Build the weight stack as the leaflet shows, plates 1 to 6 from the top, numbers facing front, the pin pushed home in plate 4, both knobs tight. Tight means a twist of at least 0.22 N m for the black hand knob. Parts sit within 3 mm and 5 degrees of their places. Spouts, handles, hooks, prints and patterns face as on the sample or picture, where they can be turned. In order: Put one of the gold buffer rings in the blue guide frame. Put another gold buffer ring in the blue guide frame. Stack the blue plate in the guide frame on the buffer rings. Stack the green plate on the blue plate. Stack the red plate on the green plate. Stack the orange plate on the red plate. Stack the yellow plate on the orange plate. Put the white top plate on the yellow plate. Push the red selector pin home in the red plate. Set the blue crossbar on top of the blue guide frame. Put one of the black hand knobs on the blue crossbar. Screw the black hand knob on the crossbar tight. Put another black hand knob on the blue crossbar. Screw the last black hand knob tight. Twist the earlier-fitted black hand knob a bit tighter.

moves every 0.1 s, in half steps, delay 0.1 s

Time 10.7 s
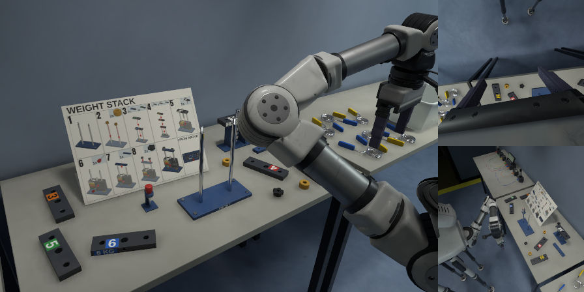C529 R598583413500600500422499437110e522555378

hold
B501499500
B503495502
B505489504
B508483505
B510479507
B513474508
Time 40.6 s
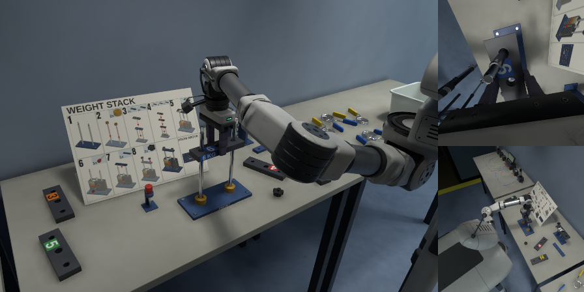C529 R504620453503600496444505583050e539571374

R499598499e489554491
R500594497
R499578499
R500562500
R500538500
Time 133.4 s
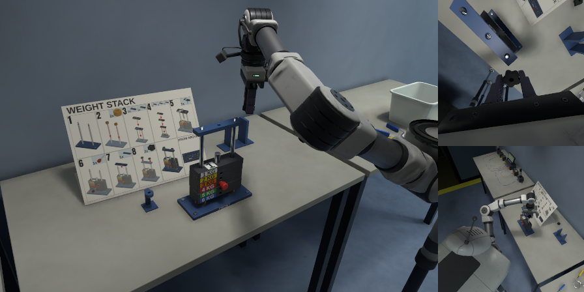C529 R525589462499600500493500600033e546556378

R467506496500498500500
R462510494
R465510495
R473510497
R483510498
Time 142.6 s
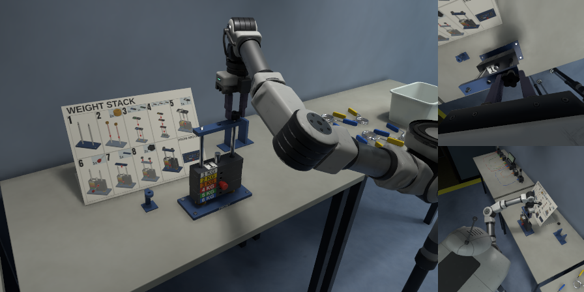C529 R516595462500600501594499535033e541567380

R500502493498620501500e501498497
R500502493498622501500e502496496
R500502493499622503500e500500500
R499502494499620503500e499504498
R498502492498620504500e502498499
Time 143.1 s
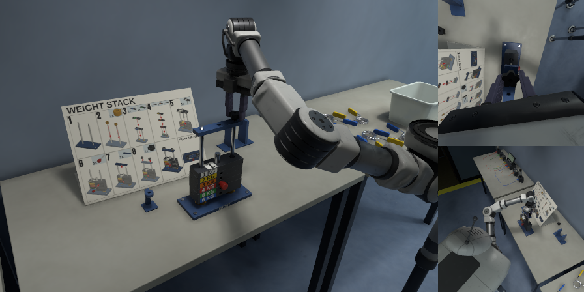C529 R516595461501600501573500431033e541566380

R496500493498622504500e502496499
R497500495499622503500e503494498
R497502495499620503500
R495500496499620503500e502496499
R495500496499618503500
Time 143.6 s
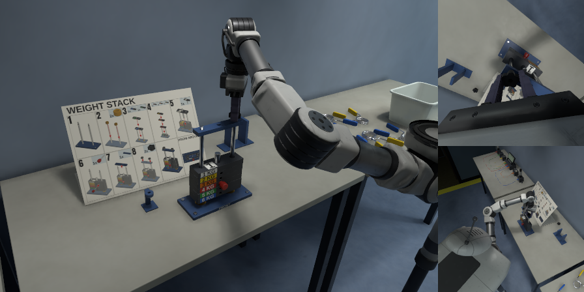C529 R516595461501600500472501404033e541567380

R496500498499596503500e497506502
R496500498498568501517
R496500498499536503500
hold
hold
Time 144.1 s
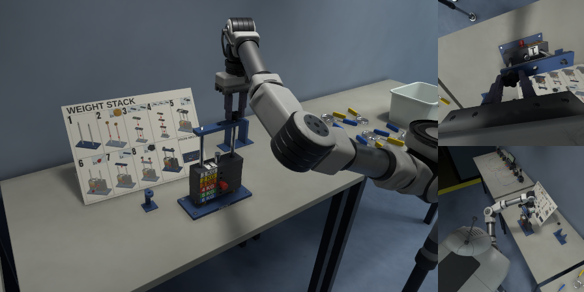C529 R515595461501600500413501450034e540569381

hold
hold
R500502500500496500500
R500502500500482500500
R502500499500462500500
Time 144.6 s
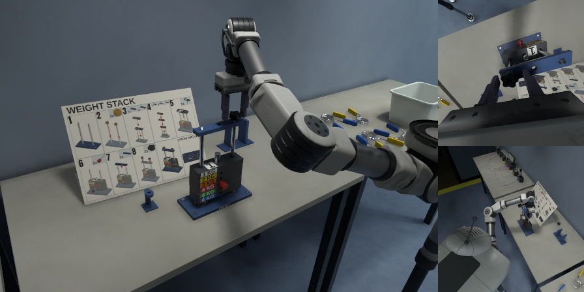C529 R515595461500600500414500449050e540569381

R502498499500428500500
R502500499502396499500
R503500501502382499500
R501500502502380499500e521460492
R501498502502378499500
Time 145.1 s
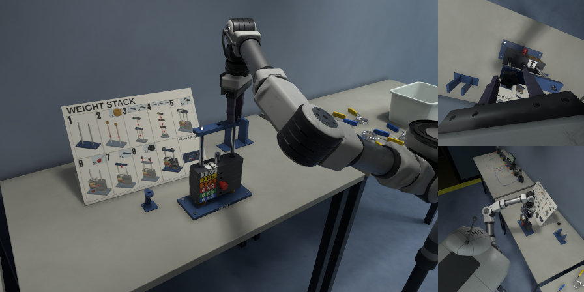C529 R515595461500600500469500405050e542563379

R502498499502378499500e514476496
R502500499501378497500e506490499
R500500500502380499500e497504499
R499500503500380500500e500500500
R501500502500378500500e498504501
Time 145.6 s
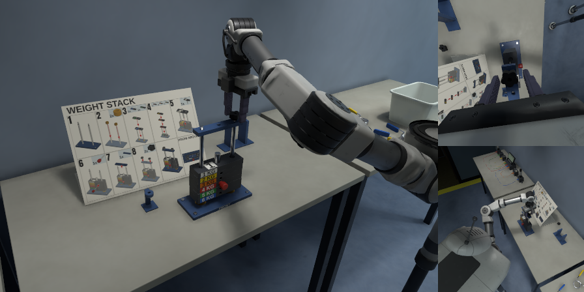C529 R516595461501600501578500438050e545558378

R501500502502378499500
R498500501502380499500e499500498
R498500501500378500500e497504502
R498502501502378499500e498504501
R500500500502378499500e498504501
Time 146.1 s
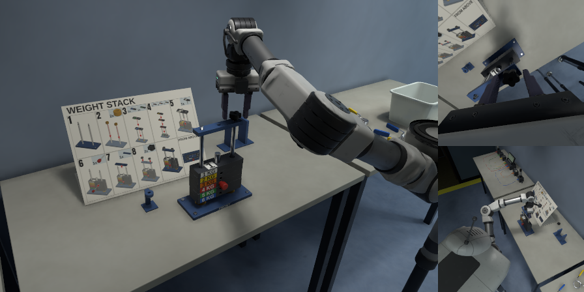C529 R516595461500600501590500543050e545558379

R499498498500380500500e500498500
R500500500500380500500e499498503
R500500500500378500500e503494501
R500500500502378499500e498504501
R499500498502378499500e503496501
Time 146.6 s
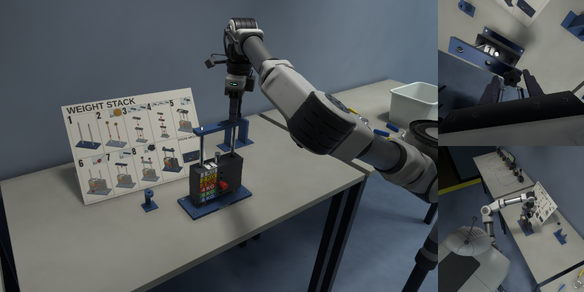C529 R515595461499600500514500599050e545557379

R500500500502380499500e498502501
R500498500500380500500e499498503
R500500500500378500500e498502504
R500502500500384500500
R500500500502410499500
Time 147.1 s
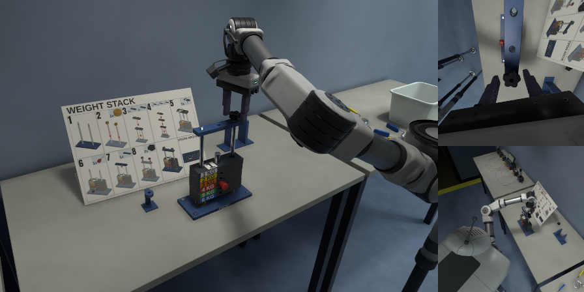C529 R515595461499600499417500556050e545557379

R500498500500440500460
R500500500500466500460
R500502500500482500460
R499500498500492500500
R500498500500496500460
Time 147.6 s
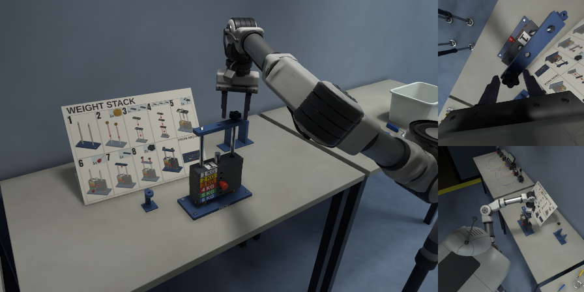C529 R515595461500600499400500508043e548553379

R497498499500500500490
R497498499500500500490
R497498499500500500490
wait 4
R497498499500522500500
R497498499500546500500e487522498
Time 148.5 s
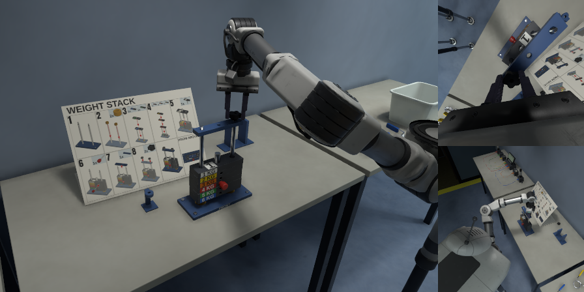C529 R516595461500600499400500506033e548553379

R497500499500580500500
R497500499500606500500
R498500501500620500500
R500500500498622501500
R500500500498620501500
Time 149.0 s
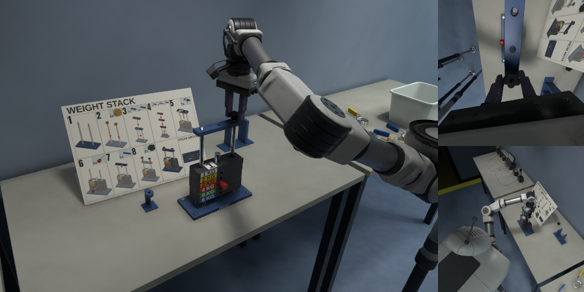C529 R515595461500600500440500580033e543562379

R502500499498620501500
R502500499500622500500e495514499
R502500499500622500500
R503500498500622500500e502498496
R502500496498622501500
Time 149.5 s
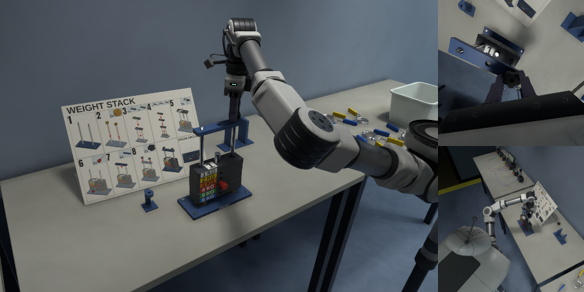C529 R515595461499600500534500594033e541567380

R502500496498622501500e504494495
R502500496498622501500
R502500496498622501500e503494498
R501500495498622501500e502496499
R501500495497620502500e503492498
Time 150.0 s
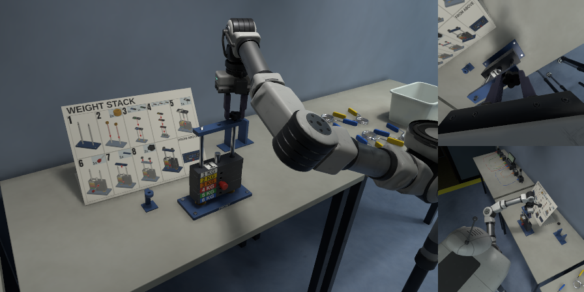C529 R515595462500600502599499511033e541567380

R500500493498620504500e500498500
R500500493499622503500e501500497
R499500494499622503500e502498499
R499500494499620503500e503494498
R499500494499620503500e502494496
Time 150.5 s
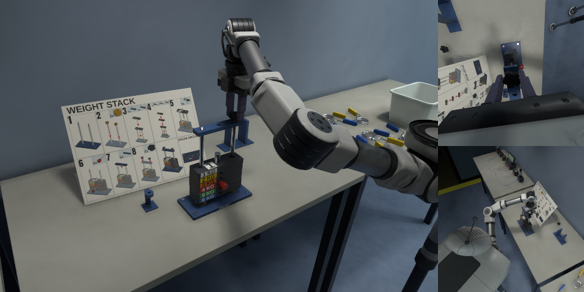C529 R516595462502600501544500410033e541567381

R497500495499622503500
R497500495499622503500e502498496
R497500495499620503500
R495500496499616503500
R495500496499592503500
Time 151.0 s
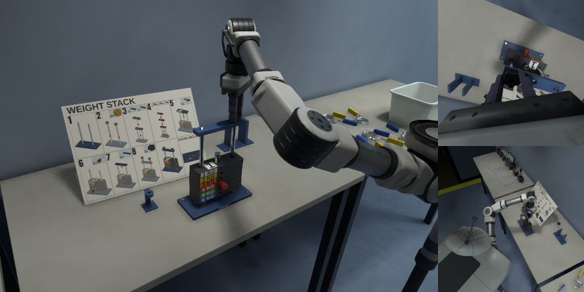C529 R516595461502600499449500414033e540567381

R496500498501562502517e501500495
R496500498501532502500
hold
hold
hold
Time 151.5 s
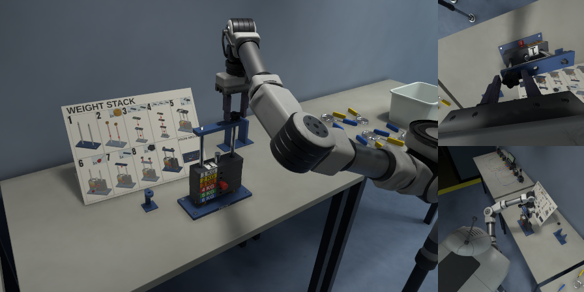C529 R515595461501600499414500449050e539569381

hold
R500500500500496500500
R500500500500470500500
R500500500500438500500
R500500500500408500500e514470492
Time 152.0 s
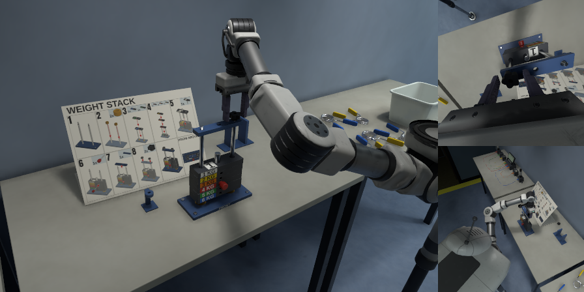C529 R515595461501600499418500442050e540568381

R500500500500390500500
R500498500500382500500
R500500500502380499500
R498500501502378499500
R500500500502378499500e511482496
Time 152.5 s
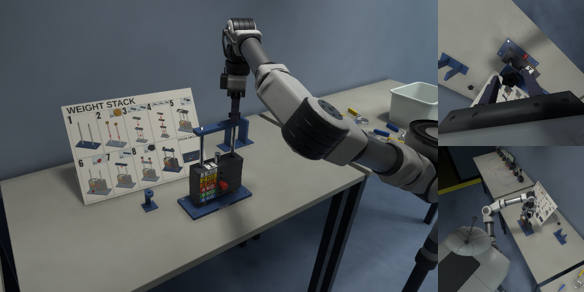C529 R515595461501600500502500400050e544560379

R500498500502378499500e503496498
R500500500500380500500e501502497
R500500500500380500500e497506499
R500500500500378500500e501500497
R500500500502378499500e498504497
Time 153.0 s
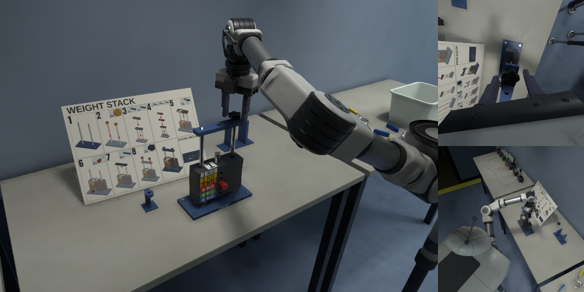C529 R515595461500600500594500467050e545558379

R500500500502378499500e503496498
R500500500500380500500e501502497
R499500498500380500500e500500500
R500500500500378500500e499502498
R500500500502378499500e502496499
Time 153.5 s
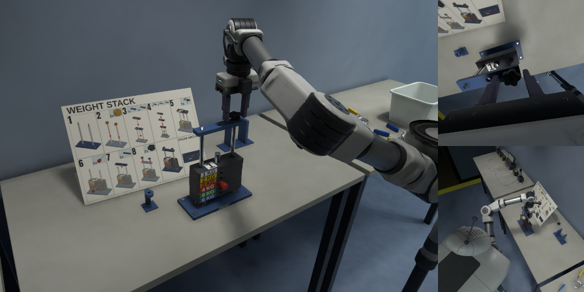C529 R515595461500600500571500570050e545558378

R500500500502380499500e500500500
R500500500500378500500e498504501
R500500500500378500500e501498502
R500500500500382500500e501496502
R500500500500398500500e499500503
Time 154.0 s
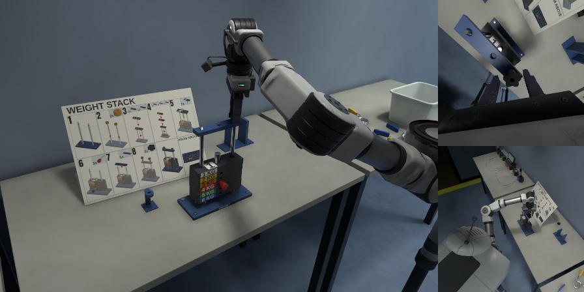C529 R515595461499600500480500598050e545558379

R500500500502418499460
R500500500502448499460
R500500500500474500460
R500500500500490500500
R500500500500496500460
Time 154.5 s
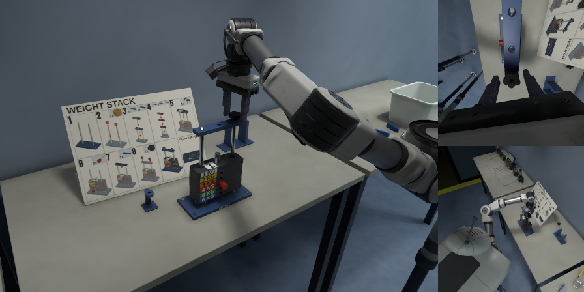C529 R515595461499600500426500567047e546556379

R500500500500500500466
hold
hold
hold
R500500500500534500500
R500500500498570501500
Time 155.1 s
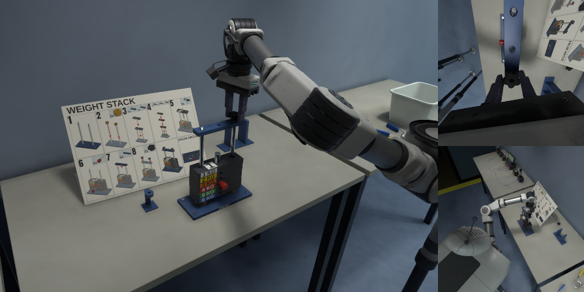C529 R515595461500600500426500567033e546556379

R500500500498596501500
R502500499498612501500e479540503
R502500499498620501500
R502500499498622501500
R503500498498622501500e494516501
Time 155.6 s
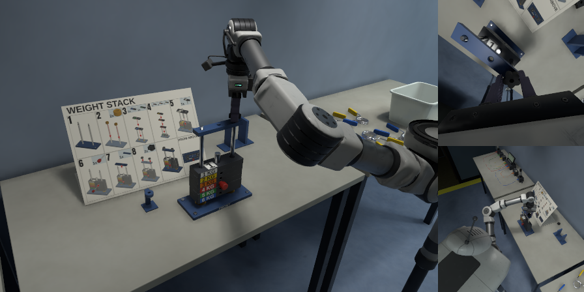C529 R515595461499600500512500599033e542564379

R503500498498622501500e497508499
R502500496498622501500e502496496
R504500495497622499500e500500500
R504500495498620501500e500500500
R503500494497620502500e502498499
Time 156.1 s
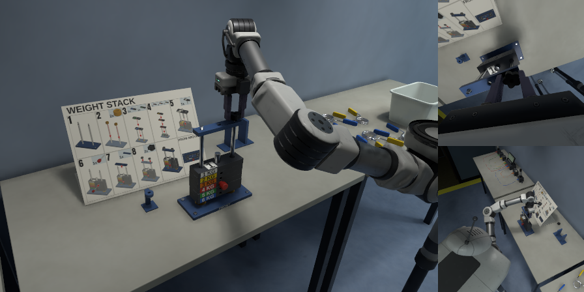C529 R515595462500600502594499533033e541567380

R503500494497622502500e502496499
R500500493497622502500e502496499
R500500493498622504500e499504498
R500500493498620504500e502498496
R500500493498620504500e502498499
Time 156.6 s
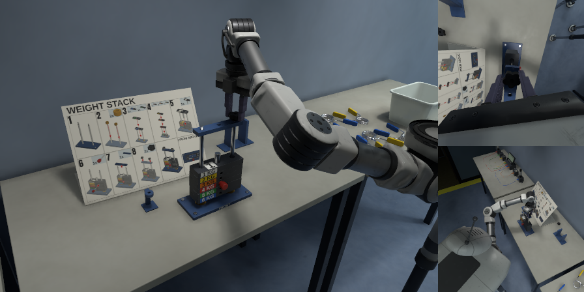C529 R516595462501600501572500430033e540567380

R499500494499622503500e505490497
R498500492499622503500
R496500493499620503500e502494496
R497500495499620503500e501498497
R497500495499618503500
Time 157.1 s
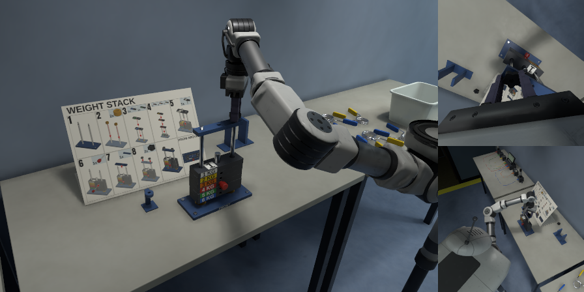C529 R516596461502600500470500405033e541567381

R495500496499606503500e501502497
R495500496499586503517e505490497
R496500498499550503500
R496500498
hold
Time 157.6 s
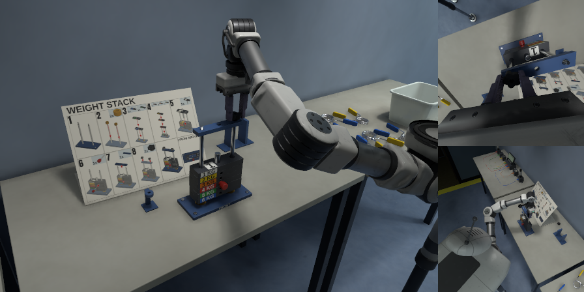C529 R516596461501600499414501449038e540567381

hold
hold
R500500500500496500500
R500500500500470500500
R500500500500436500500
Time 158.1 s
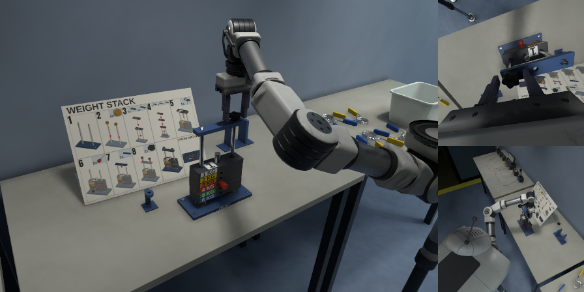C529 R515596461500600499415500447050e540567380

R500500500500406500500
R500500500502388499500
R500500500502382499500e521460492
R500500500502380499500
R500500500500378500500e510484497
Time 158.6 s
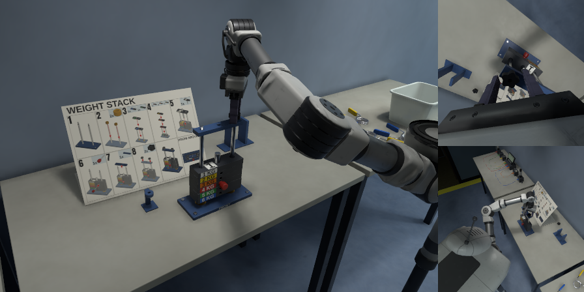C529 R515596461501600500492500400050e544560379

R498500501500378500500e502498499
R498500501502380499500e499504498
R500500500502380499500e498506497
R499500498502378499500e499502498
R499500498500378500500e497504499
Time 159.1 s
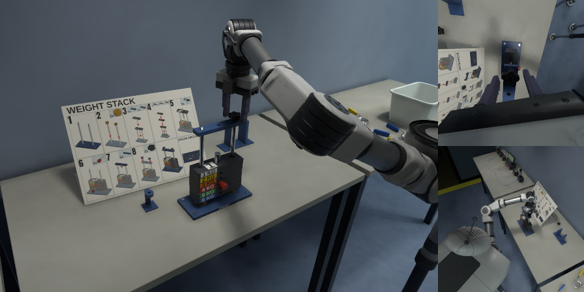C529 R516596461501600501585500448050e545558379

R500500500500378500500e503496498
R500500500502380499500e501500497
R500500500502380499500e502498499
R500500500500378500500e497504499
R500500500500378500500e503496501
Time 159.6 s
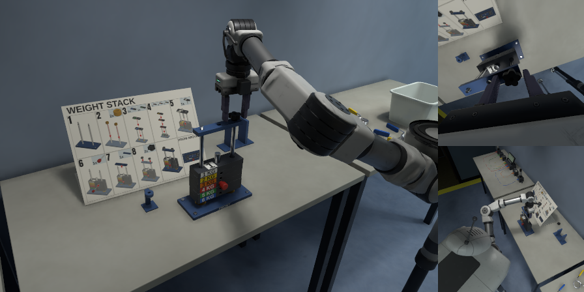C529 R515596461500600501578500562050e545558378

R500500500502378499500e500498500
R502500499502378499500e498502501
R500500500500380500500e500500500
R500500500500380500500e501498502
R500500500502382499500e501498502
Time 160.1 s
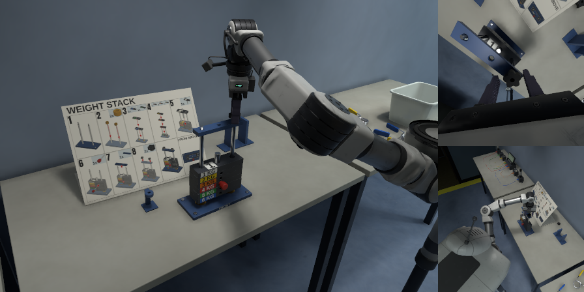C529 R515596461499600500490500600050e545558378

R500500500502396499500e499500503
R500500500500416500460e495508503
R500500500500446500460
R500500500500472500460
R500500500500490500460
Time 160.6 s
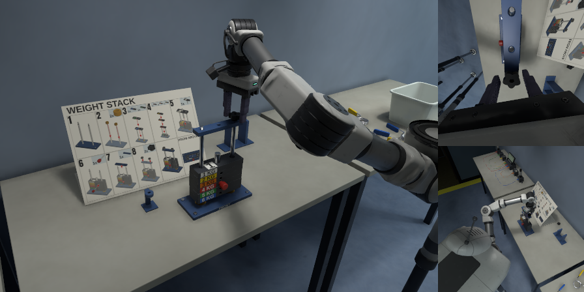C529 R515596461499600500425500566040e545558379

R503500501500498500466
hold
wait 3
R502500499500532500500
R502500499500566500500
R503500501500594500500
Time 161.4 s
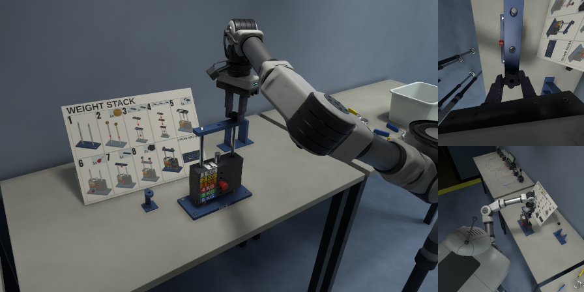C529 R515596461499600500429500570033e545559379

R503500501498612501500
R503500501498622501500e479542508
R503500498498624501500e488526503
R503500498497624499500e496510500
R505500497497624499500e502498499
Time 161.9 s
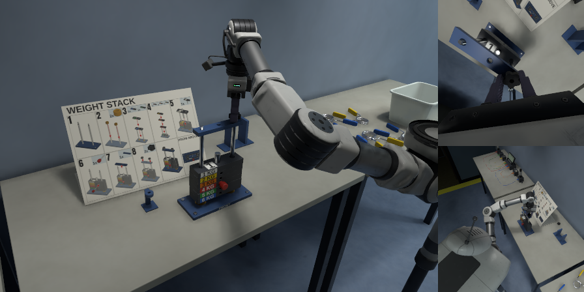C529 R515596461499600501518499598033e541566380

R505500497498624501500e502498499
R504500495498624501500e499504498
R504500495497624502500e500500500
R503500494497624502500e500498500
R503500494497624502500e503494498
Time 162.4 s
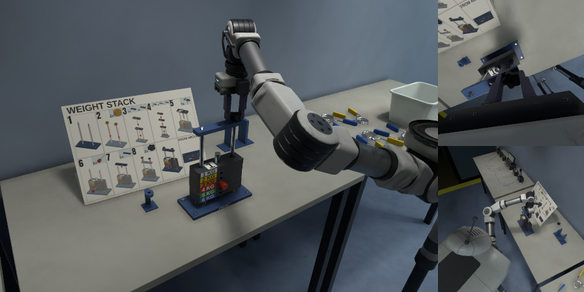C529 R515596462500600502596499527033e541567380

R502500492497622502500
R502500492497622502500e502496499
R500500493498624504500e502496499
R499500491498624504500e505490497
R498500492498622504500e500500500
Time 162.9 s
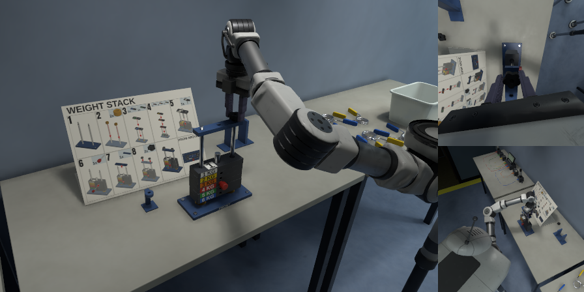C529 R516596462502600501558500419033e541567380

R498500492499622503500e502496496
R496500493499624503500e501500497
R496500493499622503500e504494495
R497500495499620503500e501498497
R495500496499604503500
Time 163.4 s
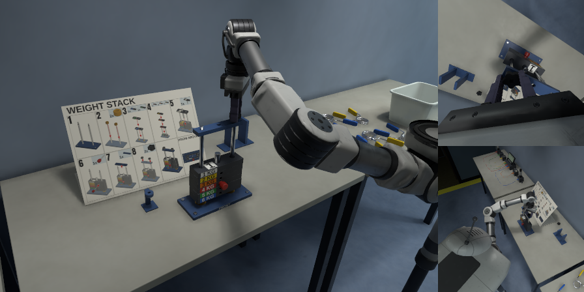C529 R516596461502600500464500407033e541566380

R495500496499584503500
R496500498501552502500
R498500497500524500500
hold
hold
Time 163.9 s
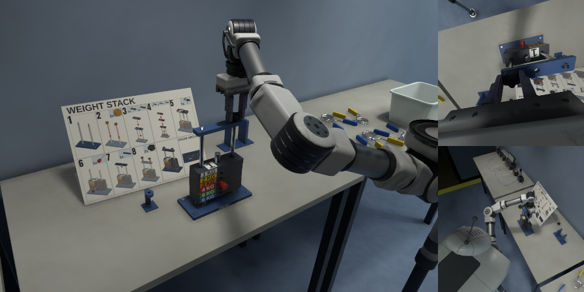C529 R516596461501600500418500443034e540569381

R499500498498502501519
hold
hold
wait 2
R499500498
R500498500500502500500
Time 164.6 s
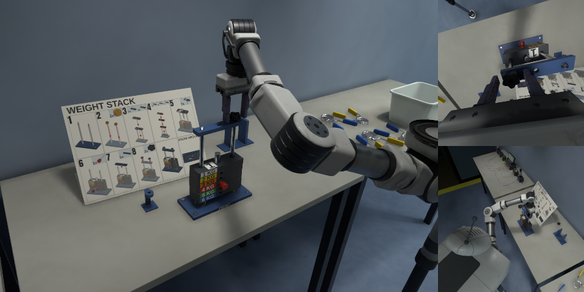C529 R516596461500600499417500444053e540569381

R500482500
R500464500
R500448500
R501440502
R503438501
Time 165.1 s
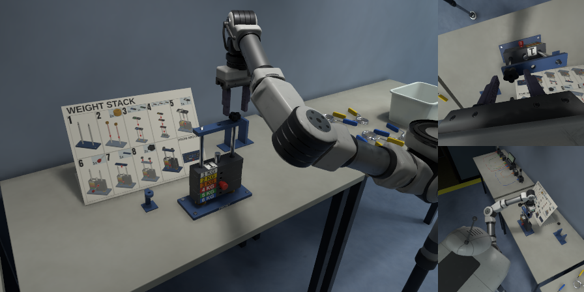C529 R515589461500600500417500444053e540566382

R503446501
R500468500
hold
R500500500
hold
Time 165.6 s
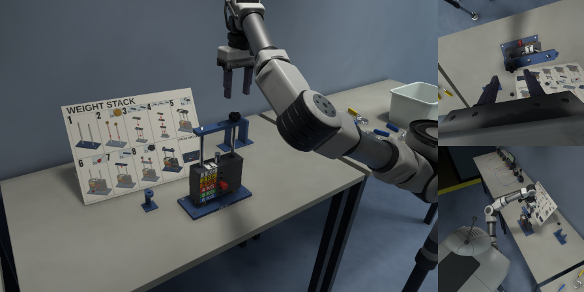C529 R516578461500600499417500444053e542560386

B501500499
B503500492
B506501480
B510501465
B514500452
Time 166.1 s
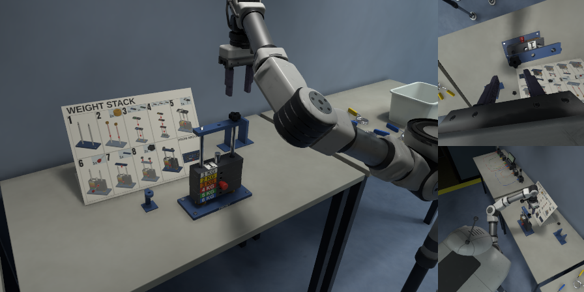C529 R518578470500600499414500449053e541560394

B518500441
B520500433
B521500429
B521500428
B521500431
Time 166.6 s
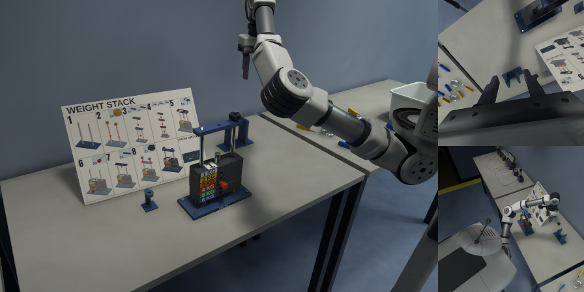C529 R534578506500600499405500469053e539560423

B519500436
B516500445
B513500457
B509500471
B504500486
